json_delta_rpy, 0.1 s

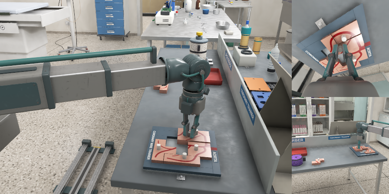R 703 306 50, 0 0 -100, 90 -44 0, 12. Base. Camera 666 -429 537, -13 89 -44, 99 15 -1

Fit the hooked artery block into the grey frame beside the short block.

{"arm": {"grip": 0.00}}
